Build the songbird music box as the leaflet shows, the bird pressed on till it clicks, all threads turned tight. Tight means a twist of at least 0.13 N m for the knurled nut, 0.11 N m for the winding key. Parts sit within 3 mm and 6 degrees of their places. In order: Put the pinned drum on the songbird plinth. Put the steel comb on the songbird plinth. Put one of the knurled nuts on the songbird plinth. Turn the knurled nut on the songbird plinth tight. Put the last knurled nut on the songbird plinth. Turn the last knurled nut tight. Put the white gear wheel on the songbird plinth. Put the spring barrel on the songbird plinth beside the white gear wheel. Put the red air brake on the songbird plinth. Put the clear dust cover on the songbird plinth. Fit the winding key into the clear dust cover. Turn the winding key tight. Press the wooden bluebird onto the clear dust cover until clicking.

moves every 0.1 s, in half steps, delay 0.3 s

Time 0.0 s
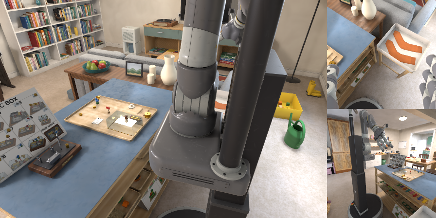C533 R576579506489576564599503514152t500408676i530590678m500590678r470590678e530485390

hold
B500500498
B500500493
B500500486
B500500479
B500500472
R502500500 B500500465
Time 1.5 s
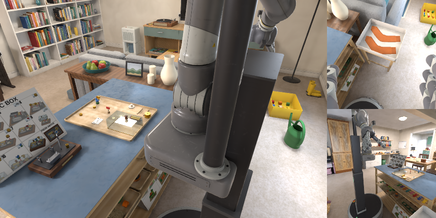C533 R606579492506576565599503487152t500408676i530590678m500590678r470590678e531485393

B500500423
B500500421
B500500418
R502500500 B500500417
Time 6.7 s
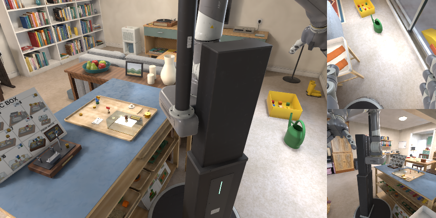C533 R667579480544576547570503429152t500408676i530590678m500590678r470590678e547485447

B503500536
R502500498 B502500525
B501500514
R502500498
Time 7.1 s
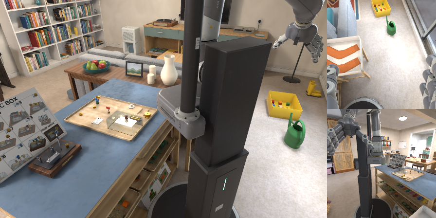C533 R658579500536576554581503441152t500408676i530590678m500590678r470590678e544485448

hold
hold
hold
R500502500 B500500500
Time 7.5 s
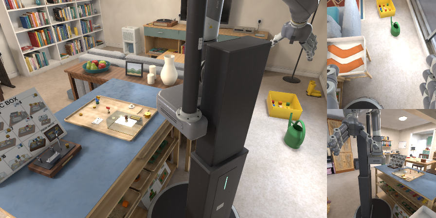C533 R655579503534576555583503444152t500408676i530590678m500590678r470590678e544485448

R500512500e500512500
R500528500e500528500
R500540500e500540500
R500548500e502542502
R500552500e504542501
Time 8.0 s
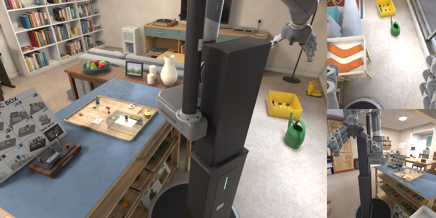C533 R656581503534576555583503444152t500408676i530590678m500590678r470590678e544486448

R500544500e502540500
R500538500e498540500
R500540500e498540500
R500540500e500542500
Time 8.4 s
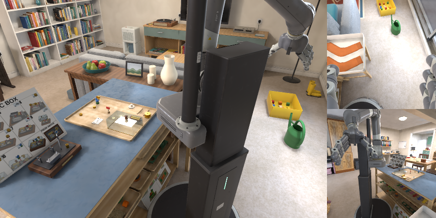C533 R656592503534576555583503444152t500408676i530590678m500590678r470590678e545495448

R500540500e498542498
R500540500e498542498
R498540500e498542500
R500534500e496542499
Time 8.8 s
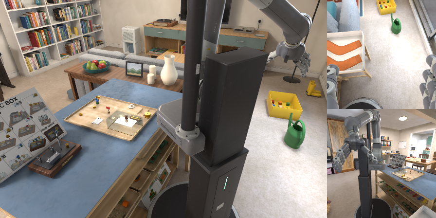C533 R656601503534576555583503444152t500408676i530590678m500590678r470590678e545504448

R500522500e495534497
hold
hold
hold
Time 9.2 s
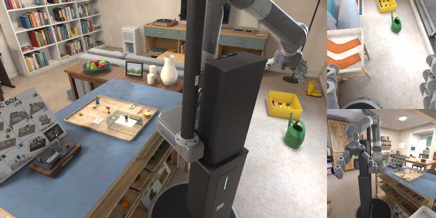C533 R656609503534576555583503444152t500408676i530590678m500590678r470590678e544513448

hold
hold
Ri500501499r500501499
Ri500509496r500509496
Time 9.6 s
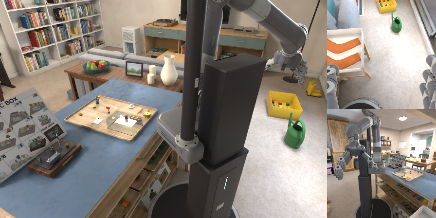C533 R655609503534576555583503444152t500408676i530590678m500590678r470590678e544515448

Ri500517491r500517491
Ri500524487r500524487
Ri500519488r500519488
Ri500516489r500516489
Ri500512490r500512490
Ri500508493r500508493
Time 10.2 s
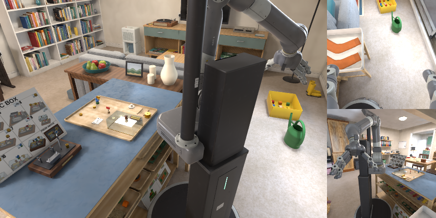C533 R655609503534576555583503444152t500407676i530609669m500590678r470609669e544515448

Ri500505496r500505496
R498500512t500507500m500494500
R492502544496500501500t500512500m500488500
R482506577494498501500t500511500
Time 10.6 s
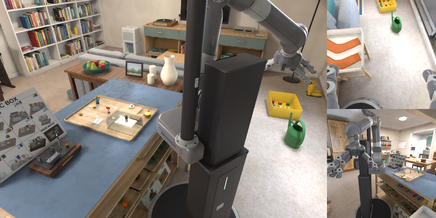C533 R655609503534576555583503444152t500407676i530623658m500590678r470623658e544515448

R470510601494498501500t500510499m500489499
R457514611492498503500t500508499m500489499
R445514613492496503500t500507500m500489500
R434516608492496501500t500506500m500488500
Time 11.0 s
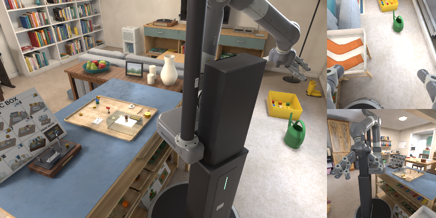C533 R653610515533578553583502445137t500418676i530624657m500579678r470624657e544515449

R423518600492498501500t500507500m500488500
R414518593494498503500t500507500m500495500
R409518587494496503500t500508499m500495500
R404520580492496503500t500508499
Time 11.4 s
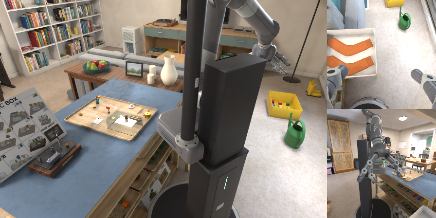C533 R640614539531582549585500447116t500426676i530624657m500565678r470624657e546515453

R395520571492498503500t500506500m500499500
R389520562494498503500t500502500i500499501m500491500r500499501
R386520554494498503500t500499500i500501500m500499500r500501500
R385522544493498505500t500503500
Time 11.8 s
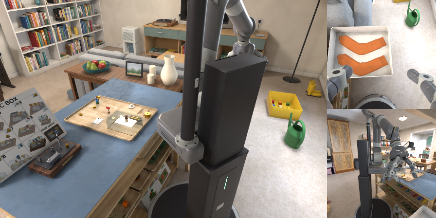C533 R619618558528585544586498449101t500435676i530624657m500559678r470624657e546515456

R382522537493496505500t500504500
R379524529492496503500
R375524519492498503500
R374524511495498505500
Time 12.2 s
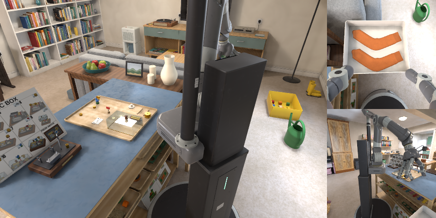C533 R594623569526588540587498450097t500436676i530625657m500557678r470625657e545516459

R375524503495496505500
R376524495492496503500
R377524489492496503500
R378526483493496505500
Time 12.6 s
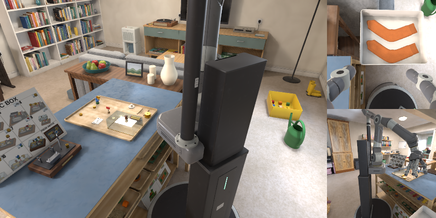C533 R566628572523590536588497452095t500439676i530624658m500558678r470624658e544516462

R379526474493498505500
R380526466493498505500
R382528462493496505500e495502521
R385528455493496505500e497504525
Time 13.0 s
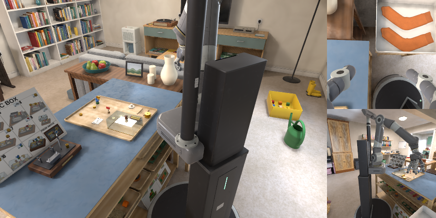C533 R539634569520593532589496454095t500439676i530624658m500558678r470624658e542516465

R390530451493498505500
R391532444491498505500
R392532438491496505500
R396534436491496505500
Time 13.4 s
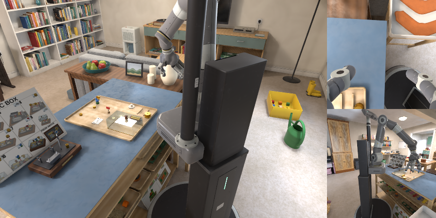C533 R513640560518595527590496456095t500439676i530624658m500558678r470624658e540517470

R400536431491498505500
R412534435493498507500
R434528449493498505500
R454522460493498505500e491510525
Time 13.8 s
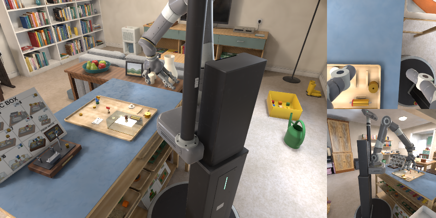C533 R490647546514597521590496457095t500439676i530624658m500558678r470624658e537519476

R459520465495498505500e486506514
R461520465495498505500e469502498
R458524461495498505500e458502492
R458526461495498505500e456504490
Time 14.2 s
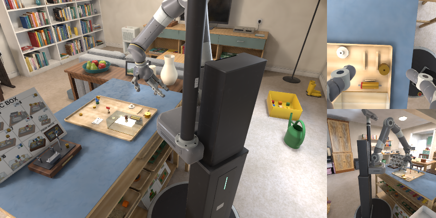C533 R476653535511598517591497458095t500439676i530624658m500558678r470624658e532521483

R460528461492498503500e456506492
R458534459493498505500e457510496
R453552454489498508500e453518509
R455566452485498510500e449524523
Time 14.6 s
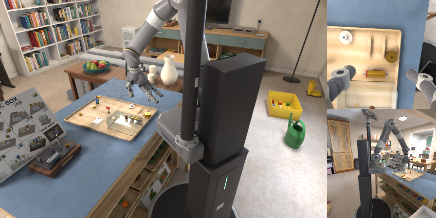C533 R467659526508599513591497459095t500439676i530624658m500558678r470624658e524522482

R469568468485500510500e453526527
R486558486489500508500e463522525
R495532495e482514517
Re499502506
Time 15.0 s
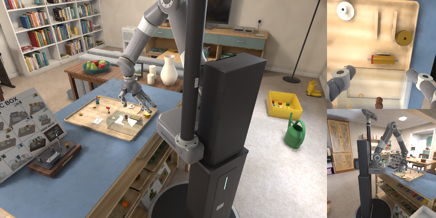C533 R457671516503600504592498461095t500439676i530624658m500558678r470624658e513526484

R502498500498500502500
hold
R500500502
R502502502
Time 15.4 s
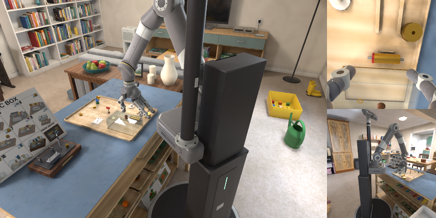C533 R456677515501600500592499461095t500439676i530624658m500558678r470624658e508529487

R515510506e495500493
R526518511500502502500e491500491
R517526506e481506497
R506534501e470514502
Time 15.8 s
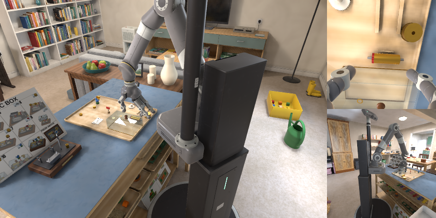C533 R457677515500600500592500461095t500439676i530624658m500558678r470624658e509529488

R500536500e466518503
R500532500e470516502
R502524500
R502516500
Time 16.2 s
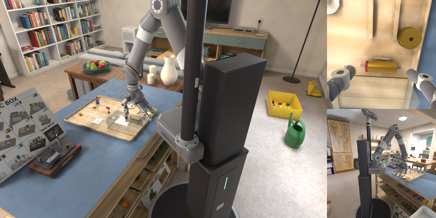C533 R460684516499600500592500460095t500439676i530624658m500558678r470624658e505530487

R500510500e485506494
R500506500e485504492
R500504500502500500500e494502497
hold
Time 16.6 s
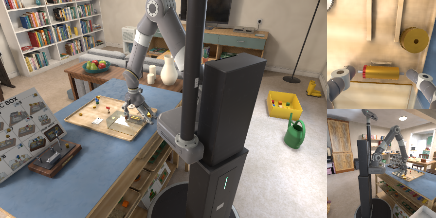C533 R460689516500600500592500460095t500439676i530624658m500558678r470624658e500533488

hold
Rt500504500m500494501
Rt500511500
hold
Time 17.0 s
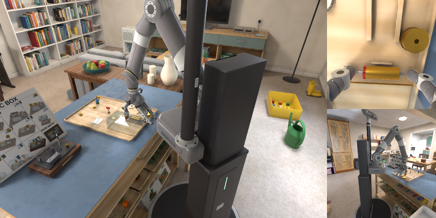C533 R460689516500600500592500460095t500439676i530624658m500558678r470624658e498533487

R500504500
R498504500500500502500m500495500
Rt500500499i500501499r500501499
R500504500t500503500i500498501m500490500r500498501
Rt500507500i500494505m500484500r500494505
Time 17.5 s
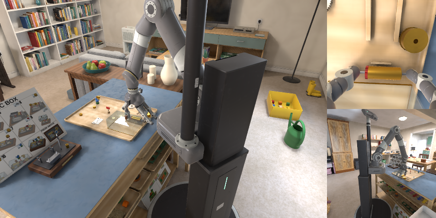C533 R460689516501600500592499460086t500448676i530624658m500557678r470624658e498533487

Ri500491507m500484500r500491507
R500498500t500509499i500492506m500483499r500492506
R500492500t500509499i500494504r500494504e501494490
R500484500t500510499i500498501e503490481
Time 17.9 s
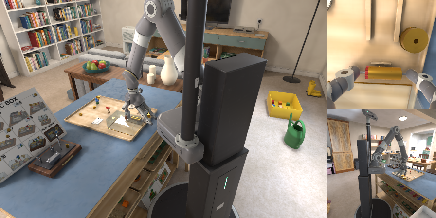C533 R460689516501600500592499460085t500448676i530619662m500556678r470619662e498533487

R498476500r500499500e509488481
R500468502
R500464500i500504497
R500466500
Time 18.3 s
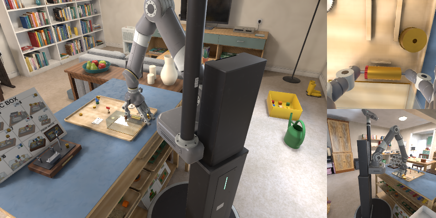C533 R460687516500600500592500460083t500448676i530606672m500555678r470606672e499532485

R500470500
R500482500
hold
hold
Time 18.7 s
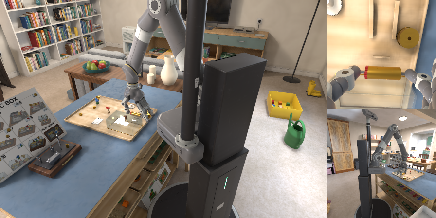C533 R460680516500600500591501460083t500448676i530603674m500555678r470602674e503529481

R500494500
R500462500
R495430497500496500500
R479426479502478502500
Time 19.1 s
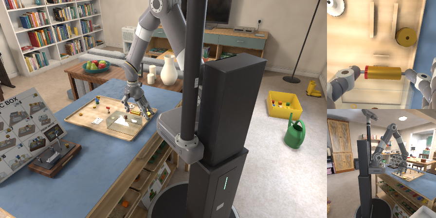C533 R460678516500600500592500460083t500448676i530602674m500555678r470602674e504528480

R458440459505456503500
R442462447509438509500
R437480442512430514500
R444490443514428516500
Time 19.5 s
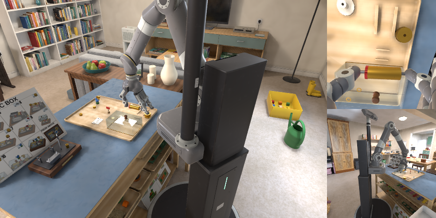C533 R458666514499600501594502466083t500448676i530602674m500555678r470602674e511523474

R444492447517428518500
R448496449518428516500
R451494452520428515500
R451494454520428511500
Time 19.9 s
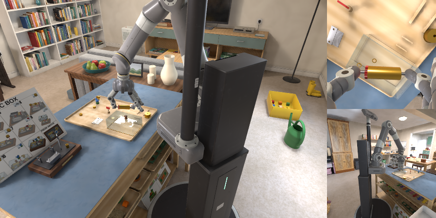C533 R445660503488599507598511517083t500448676i530602674m500555678r470602674e515521467

R453496454521428507500
R453498454521428503500
R452496456520428501500
R452494458520428499500
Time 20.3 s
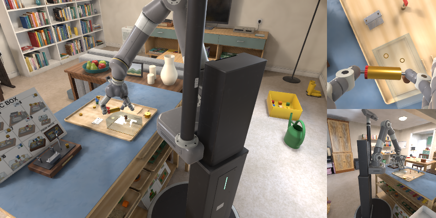C533 R433659492473596511572513568083t500448676i530602674m500555678r470602674e516520465

R454496458522430497500
R454496458522430497500e478510519
R454496458522428497500
R456496462522430499500
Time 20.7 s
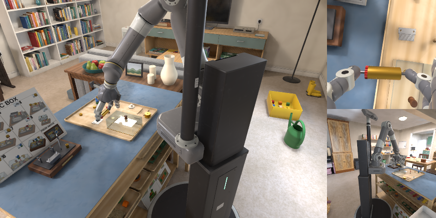C533 R423658482466594509524500597083t500448676i530602674m500555678r470602674e513521466

R456496458522428499500
R454496458524428499500
R454496462524430499500
R454496460524430501500
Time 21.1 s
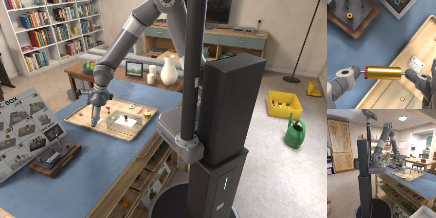C533 R412657473464593506470482594083t500448676i530602674m500555678r470602674e507523469

R454496458524430501500
R453496456524430501500
R452496458524430499500
R452496456523430495500
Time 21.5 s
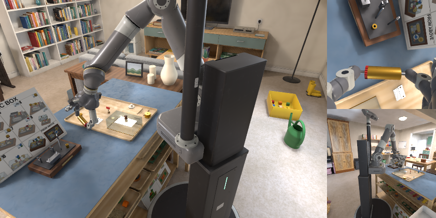C533 R402657464463593504426468559083t500448676i530602674m500555678r470602674e501527472

R449496455523430491500
R447496455522430485500
R445498455520430481500
R445500453517432477500
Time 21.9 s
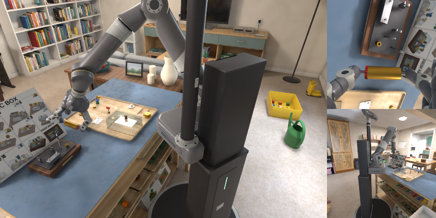C533 R392656454463593501407463506083t500448676i530602674m500555678r470602674e493532476

R445502451515432478500
R445506451511436478500
R445510453509440479500
R448524457508440483500
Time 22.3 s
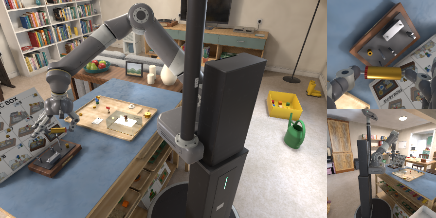C533 R380656444477597499414480452083t500448676i530602674m500555678r470602674e478545479

R452546458506440487500
R465558468503454494500
R484560486502478498500
R496542501e488526502
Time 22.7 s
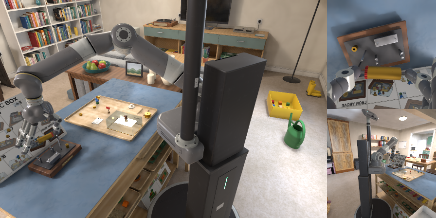C533 R368659433494600499445496417083t500448676i530602674m500555678r470602674e461563470

R500518502e495512509
hold
R502498500
hold
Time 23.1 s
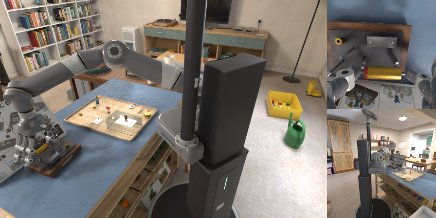C533 R364671429499600500464500407083t500448676i530602674m500555678r470602674e453575464

R504500501500498500500
R511502507
R511502507
R507500505
